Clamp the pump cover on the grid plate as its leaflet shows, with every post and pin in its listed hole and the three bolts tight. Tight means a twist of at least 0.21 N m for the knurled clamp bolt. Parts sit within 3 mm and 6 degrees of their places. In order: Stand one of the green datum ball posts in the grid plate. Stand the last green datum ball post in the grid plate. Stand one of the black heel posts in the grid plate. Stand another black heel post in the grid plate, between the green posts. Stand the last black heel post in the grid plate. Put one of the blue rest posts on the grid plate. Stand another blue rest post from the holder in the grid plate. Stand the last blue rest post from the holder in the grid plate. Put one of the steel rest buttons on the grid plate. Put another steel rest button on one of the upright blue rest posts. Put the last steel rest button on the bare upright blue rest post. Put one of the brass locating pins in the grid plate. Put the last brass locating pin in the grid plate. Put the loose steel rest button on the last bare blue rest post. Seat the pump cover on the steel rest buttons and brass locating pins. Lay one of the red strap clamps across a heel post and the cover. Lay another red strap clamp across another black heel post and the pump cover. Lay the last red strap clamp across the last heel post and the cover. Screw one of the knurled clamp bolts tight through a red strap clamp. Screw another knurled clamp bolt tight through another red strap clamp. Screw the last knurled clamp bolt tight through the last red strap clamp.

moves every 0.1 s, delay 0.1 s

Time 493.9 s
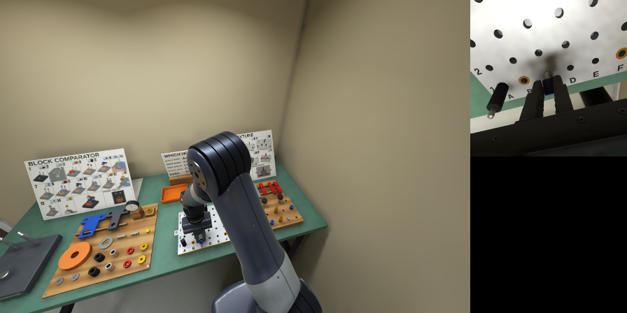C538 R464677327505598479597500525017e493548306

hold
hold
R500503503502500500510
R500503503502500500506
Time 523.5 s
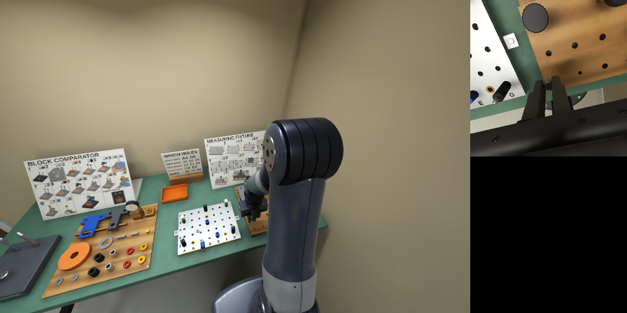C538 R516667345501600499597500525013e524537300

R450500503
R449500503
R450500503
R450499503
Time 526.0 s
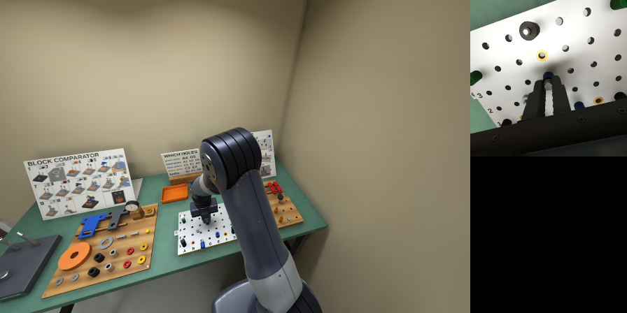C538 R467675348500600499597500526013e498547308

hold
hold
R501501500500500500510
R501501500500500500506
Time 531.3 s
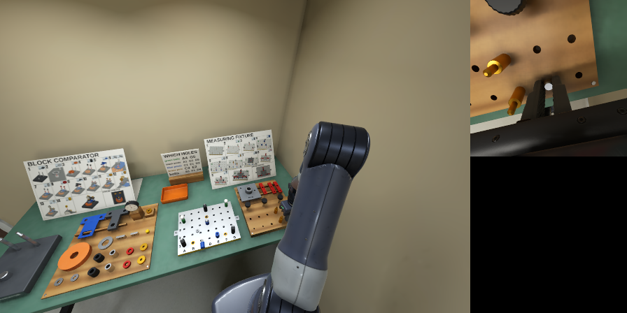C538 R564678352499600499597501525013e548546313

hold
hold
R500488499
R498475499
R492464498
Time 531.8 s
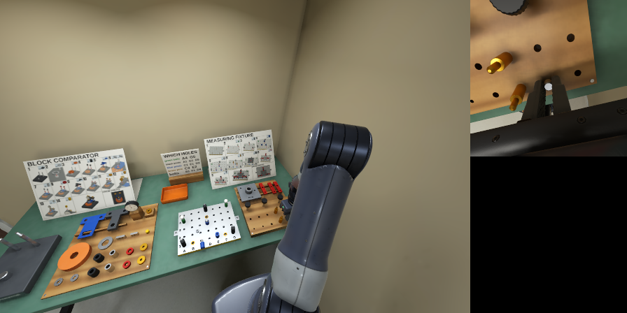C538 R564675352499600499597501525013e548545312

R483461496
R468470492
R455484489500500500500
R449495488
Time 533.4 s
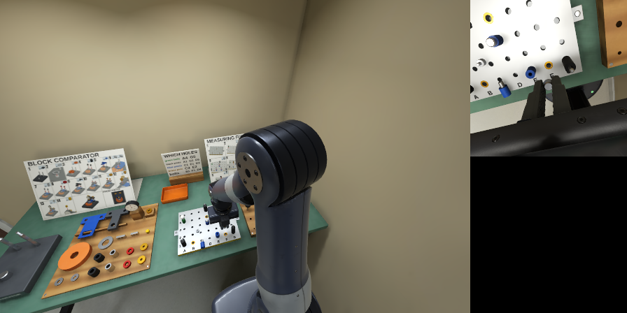C538 R487663334501600499597499526013e515536292

R485521497
R495514499
hold
hold
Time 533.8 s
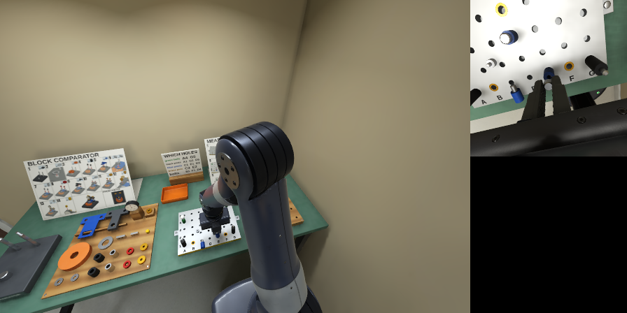C538 R480670332500600499597500525013e507539297

hold
hold
R501500500
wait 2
R502502500
R502503501
R501504501
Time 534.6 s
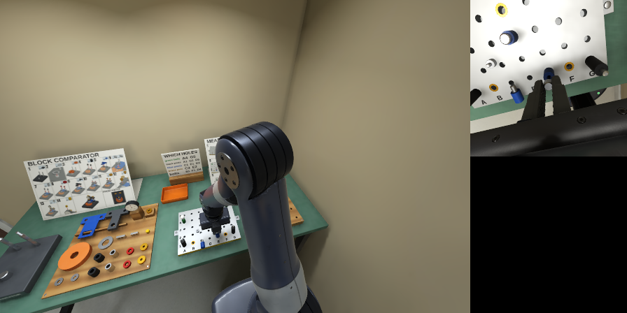C538 R481671333500600499597500525013e507539298

R500504500
R501504500
R501504500
R501504500
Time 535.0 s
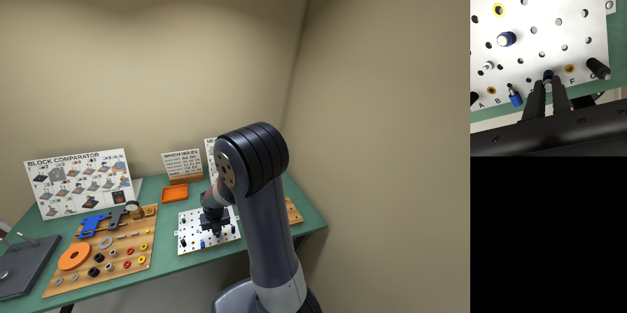C538 R481672333500600499597500525013e506540299

R500503499
R501503499
R501503500
R501502500
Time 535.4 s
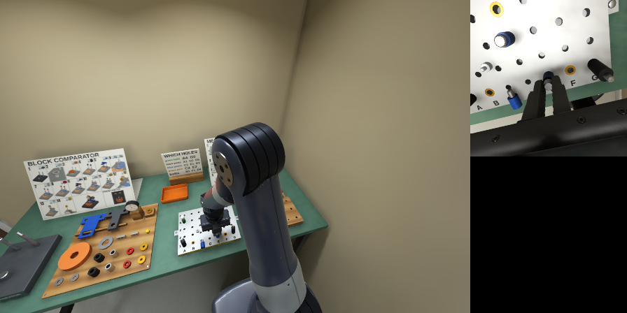C538 R481674333500600499597500525013e505541300

hold
hold
R501501500500500500510
R501501500500500500506
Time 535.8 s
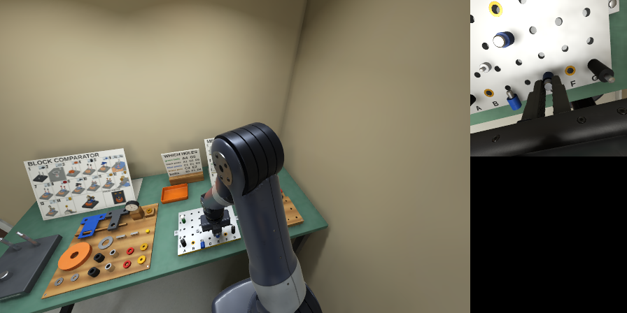C538 R481674333500600499597500525013e505541301

hold
hold
R501494500
R502484500
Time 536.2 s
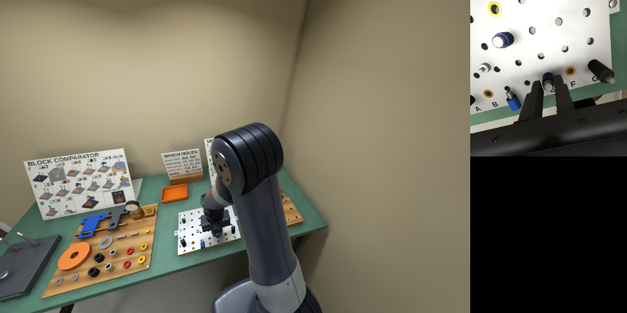C538 R481675333500600499597500525019e505541301

R509475503
R520470508
R532473513
R540482516
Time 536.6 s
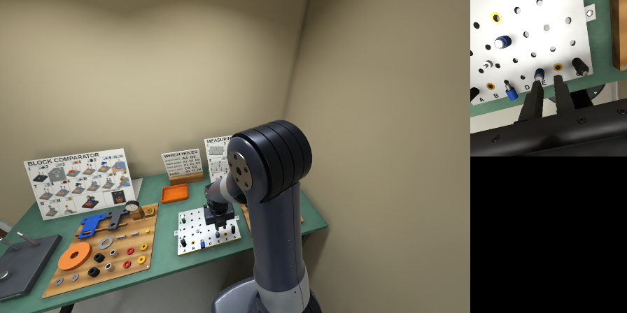C538 R486664335500600499597500526019e512537294

R546490518500500500505
R547495518
R547498518
R549500519
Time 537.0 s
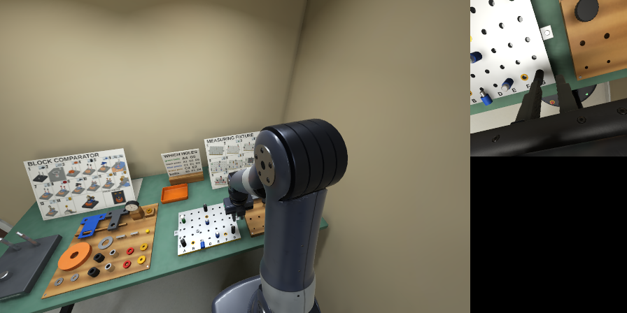C538 R505660343499600499597501525024e521535292

R549501519
R548500519
R547500519
R548501520
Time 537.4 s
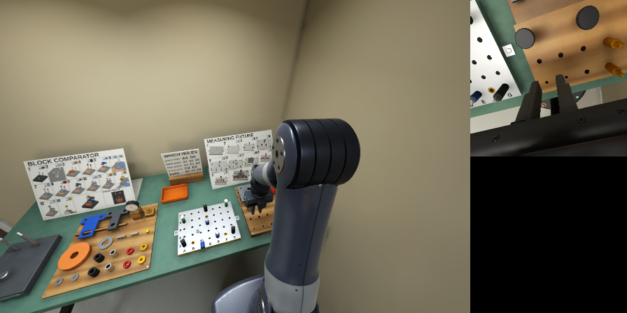C538 R526660351499600499597502525024e528536296

R547503519
R544504518
R537506515
R527509510
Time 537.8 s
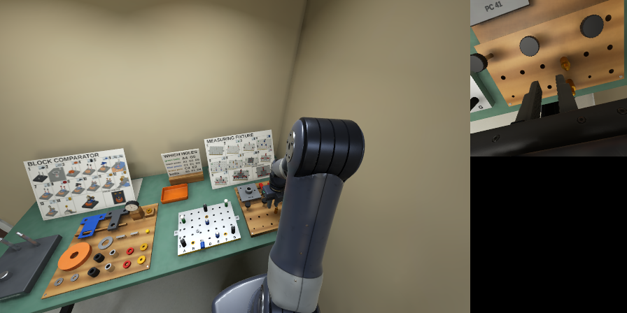C538 R545661359499600499597502525024e535539303

R516509506
hold
hold
hold
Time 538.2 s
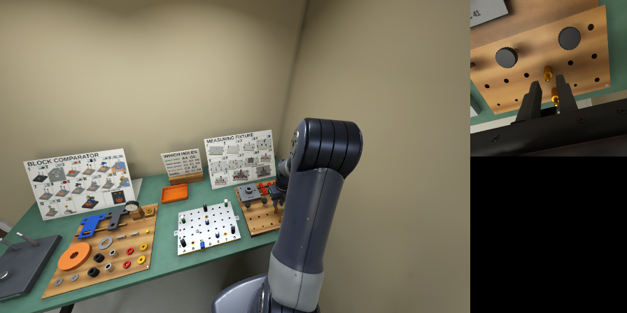C538 R550664362499600499597501526024e539541307

hold
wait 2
R499500499
hold
hold
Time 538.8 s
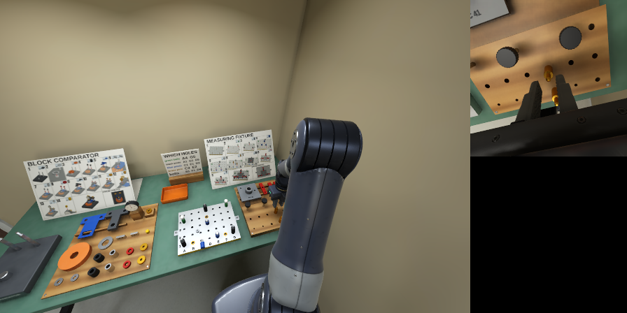C538 R550664361499600499597501526024e539541307

hold
R500507500
R500515499
R500521499
R500522499
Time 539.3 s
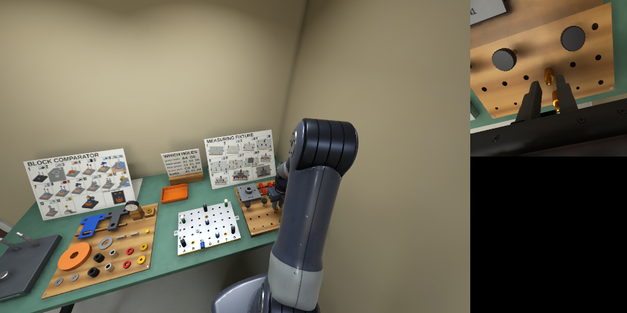C538 R550668361499600499597501526024e539542310

R500519500
R500514500
R500509499
R500504499
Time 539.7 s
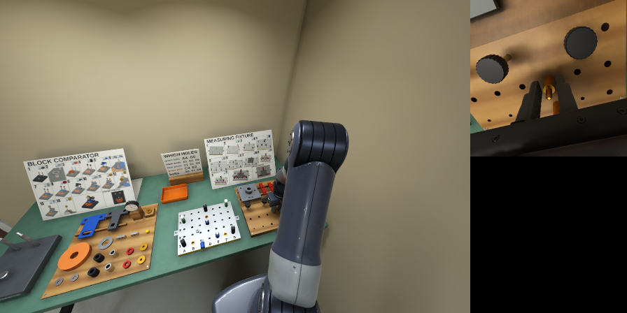C538 R550676361499600499597501526024e540546316

hold
hold
R500499500500500500476
hold
hold
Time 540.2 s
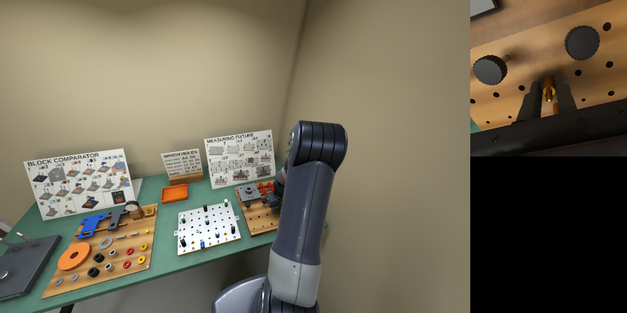C538 R550676361499600499597501526018e541547316

R500500499
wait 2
R500489499
R498477499
R487470497
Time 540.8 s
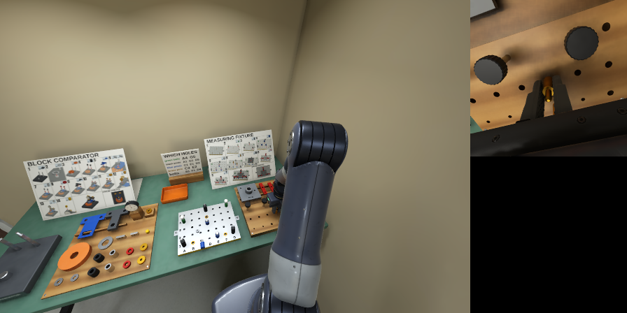C538 R550675361499600499597501526015e540546315

R475470495
R462478493
R454488492
R450495491
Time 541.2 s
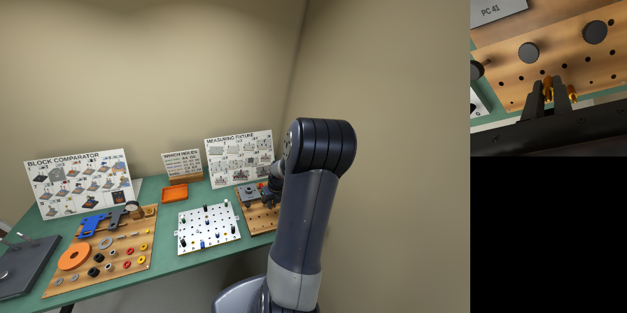C538 R540663360500600499597500526015e534540306

R449498491
R449499491
R449500491
R449500491
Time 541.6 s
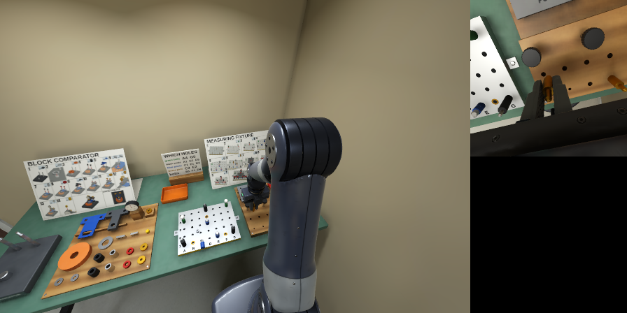C538 R518662356500600499597500526015e525538302

R450500492
R450499492
R450499491
R449499491
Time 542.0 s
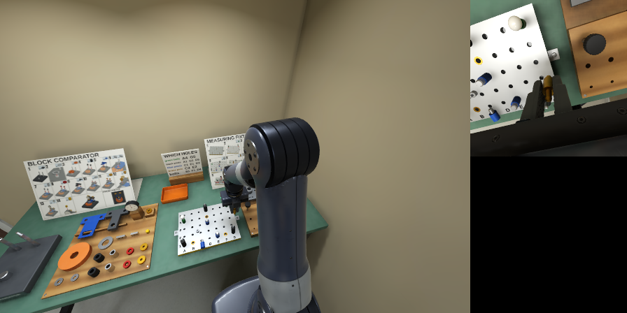C538 R496662352500600499597500526015e516539301

R450500491
R449501492
R450504492
R456512492
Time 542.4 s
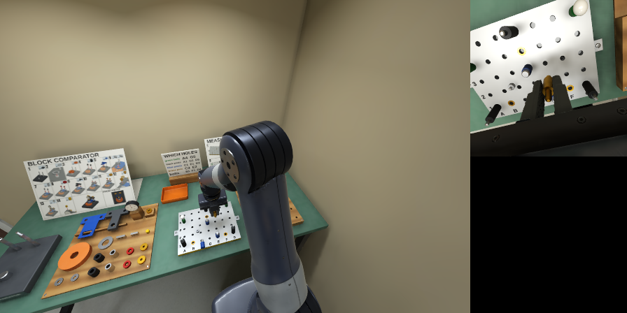C538 R475662348501600499597500526015e507541301

R463520494
R478523497
R491522499
R499513499
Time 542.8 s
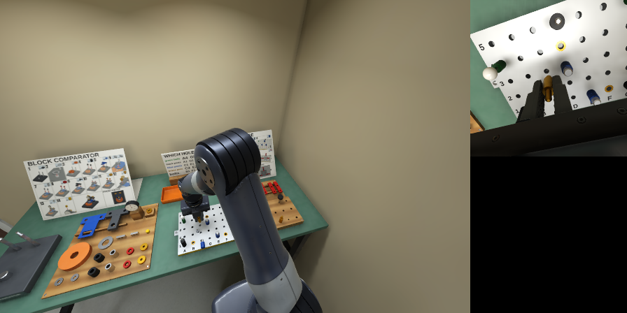C538 R459669345501600499597500526015e496546305

hold
hold
hold
hold
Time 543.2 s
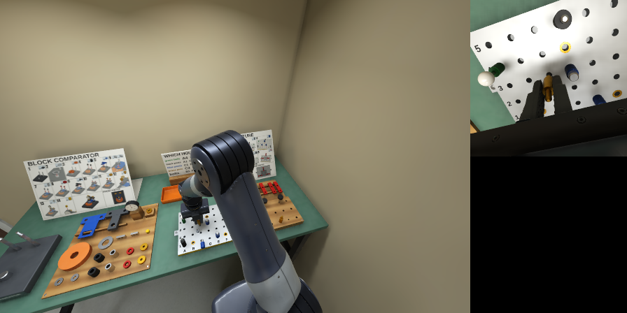C538 R459673345500600499597500526015e495548306

hold
R502499500
hold
R502499500
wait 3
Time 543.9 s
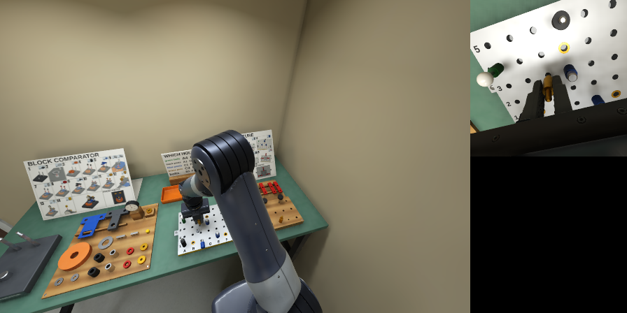C538 R459673345500600499597500526015e495548306

R501501499
R500503499
R500504499
R501504500
R501504500
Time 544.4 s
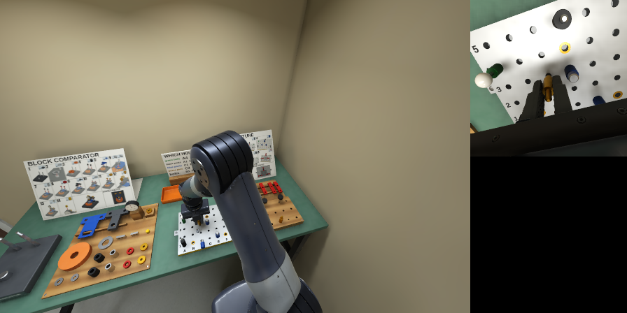C538 R459674345500600499597500526015e494548307

R501504500
R501504500
R501505499
R501505499
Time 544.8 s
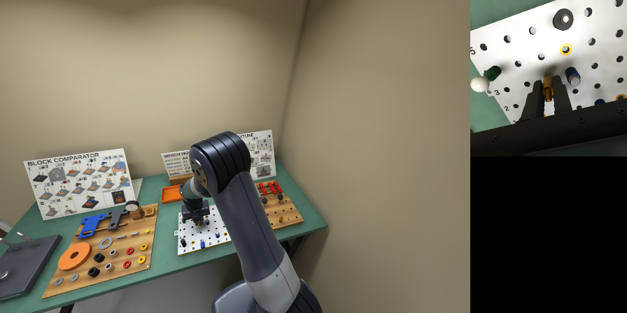C538 R459676345500600499597500526015e493550308

R501505500
hold
hold
R501501500500500500510
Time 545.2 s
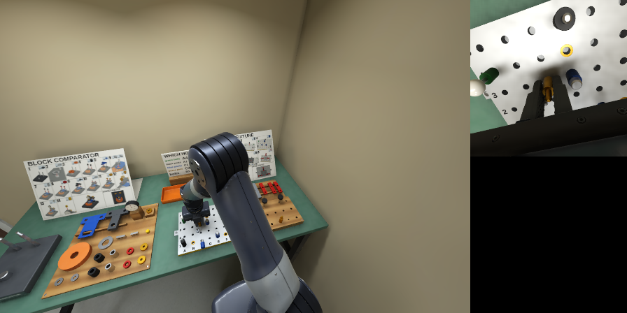C538 R459678345500600499597500526015e492551309

R501501500500500500506
hold
hold
R501497499
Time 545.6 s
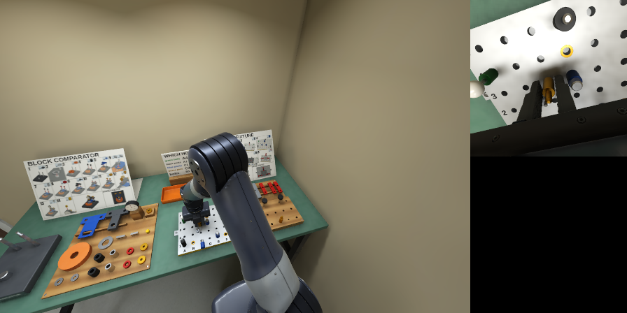C538 R459679345500600499597500526021e492551309

R501487499
R502476499
R505465500
R511461500
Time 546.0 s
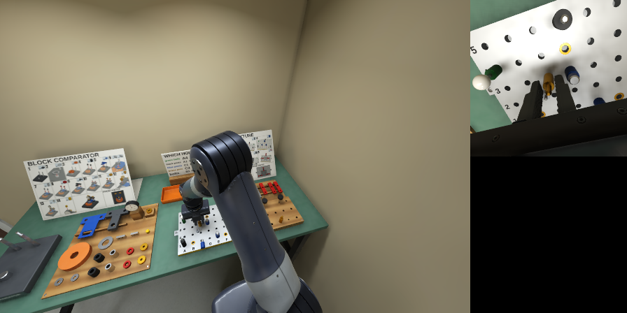C538 R459673345500600499597500526021e495548306

R527470501
R544485501500500500503
R552494502
R553498502
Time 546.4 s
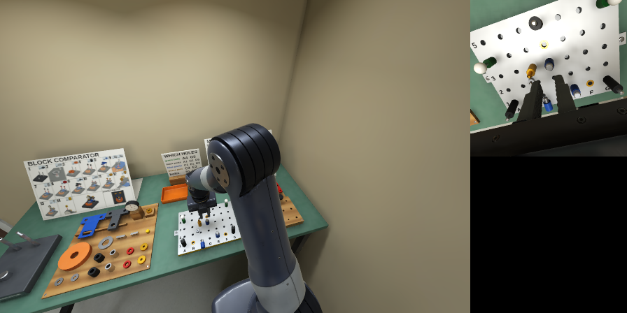C538 R470661346500600499597501526023e505541300

R553499501
R553499502
R553499502
R554500502
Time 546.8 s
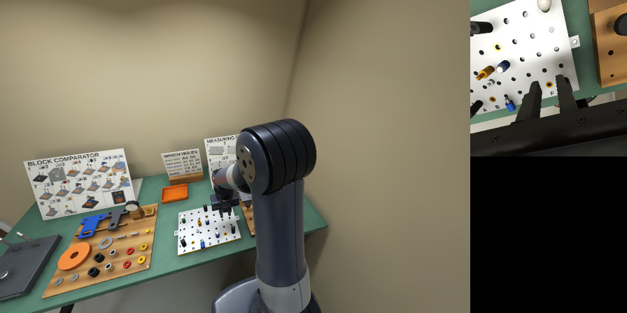C538 R492660347499600499597501526024e516537297

R553500502
R553500502
R554499502
R554499502
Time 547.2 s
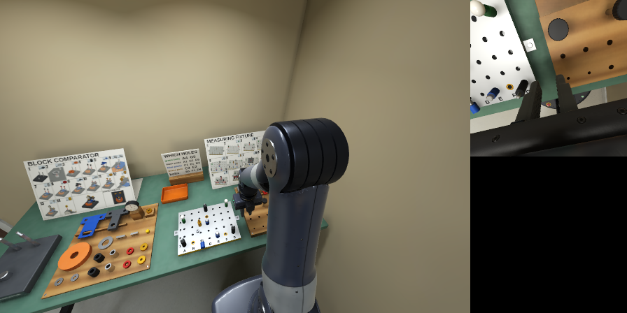C538 R515660348499600499597501525024e525536296

R553499502
R552500502
R551501502
R547503502
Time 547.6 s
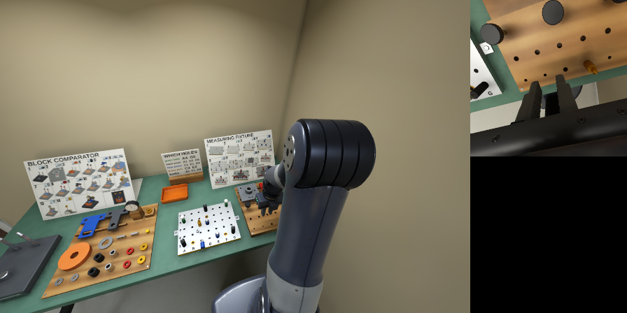C538 R537660349499600499597502525024e533536296

R535507501
R523511501
R511508501
hold
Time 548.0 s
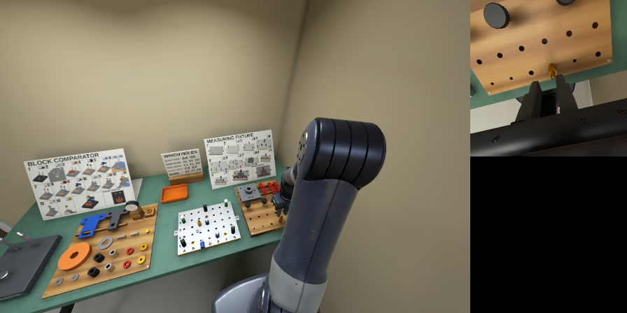C538 R553663349499600499597501526024e539537299

hold
hold
hold
hold
R499500500
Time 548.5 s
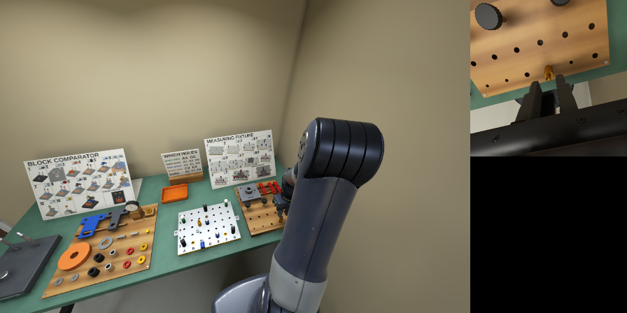C538 R553664349499600499597501526024e539538300

hold
hold
hold
R500508499
R501516499
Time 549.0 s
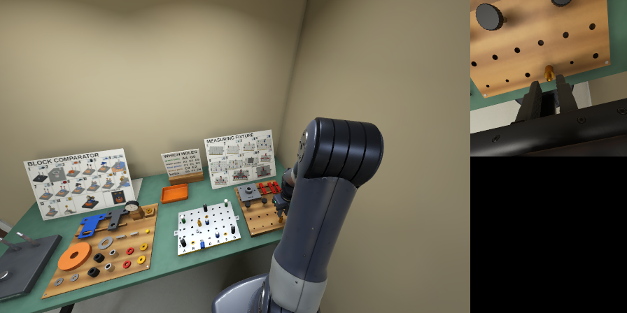C538 R553664350499600499597501526024e539538300

R501521500
R500522500
R500519500
R500513499
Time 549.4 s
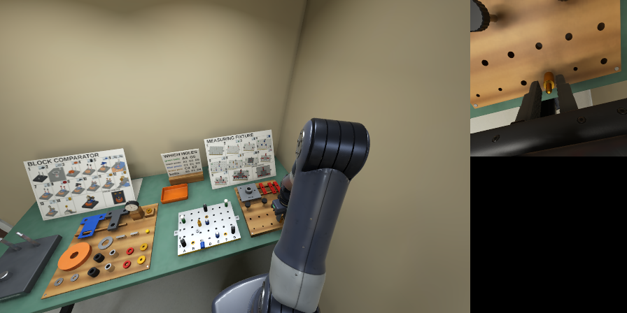C538 R553673349499600499597501526024e541541307

R500508499
R500504500
hold
hold
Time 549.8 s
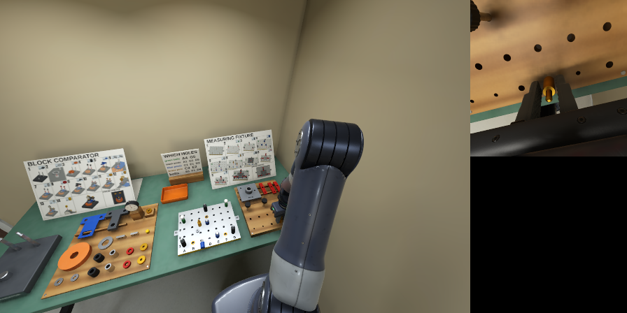C538 R553676349499600499597501525024e542543310

R500499499500500500476
hold
hold
hold
hold
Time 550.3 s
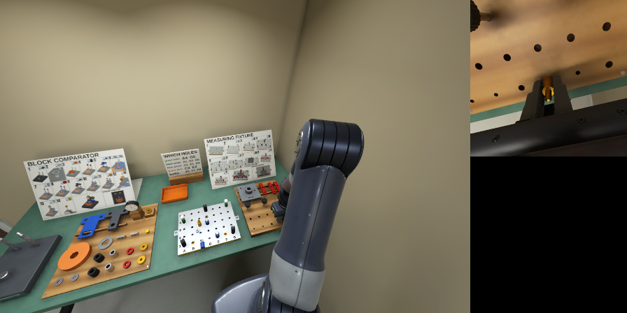C538 R553676349499600499597501526015e542543310

hold
R500489500
R497477499
R486470498
R472471497
